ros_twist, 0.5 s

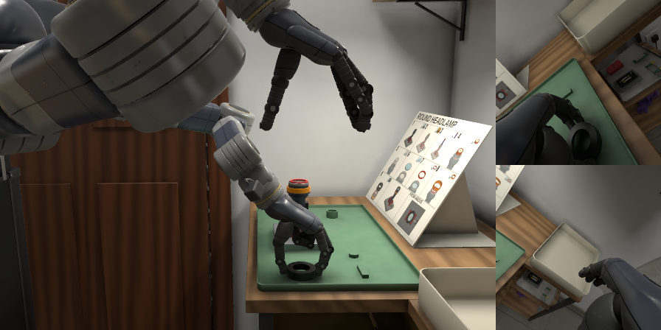R 433 -131 316, 0 0 -100, 100 0 0, 96, tips 15 -12 123, 21 106 124, 4 106 125, -13 107 122, -28 104 102. L 443 78 25, 0 0 -100, -100 0 0, 47, tips 15 -15 124, 23 -77 126, 6 -77 125, -10 -40 59, -21 -40 54. Base. Camera 357 -712 372, -1 98 -19, 100 1 -2

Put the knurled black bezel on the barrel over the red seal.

right_twist: {linear: {x: 0.000, y: 0.000, z: 0.000}, angular: {x: 0.00, y: 0.00, z: 0.00}}
right_gripper: {position: 0.096}
right_thumb: {thumb_x: 0.000, thumb_y: 0.000, thumb_z: 0.000}
right_index: {index_x: 0.000, index_y: 0.000, index_z: 0.000}
right_middle: {middle_x: 0.000, middle_y: 0.000, middle_z: 0.000}
right_ring: {ring_x: 0.000, ring_y: 0.000, ring_z: 0.000}
right_little: {little_x: 0.000, little_y: 0.000, little_z: 0.000}
left_twist: {linear: {x: 0.006, y: 0.098, z: 0.129}, angular: {x: 0.00, y: 0.00, z: 0.53}}
left_gripper: {position: 0.032}
left_thumb: {thumb_x: 0.000, thumb_y: 0.000, thumb_z: 0.000}
left_index: {index_x: 0.000, index_y: 0.000, index_z: 0.000}
left_middle: {middle_x: 0.000, middle_y: 0.000, middle_z: 0.000}
left_ring: {ring_x: -0.002, ring_y: -0.003, ring_z: -0.006}
left_little: {little_x: -0.001, little_y: -0.004, little_z: -0.007}
cmd_vel: {linear: {x: 0.000, y: 0.000}, angular: {z: 0.000}}
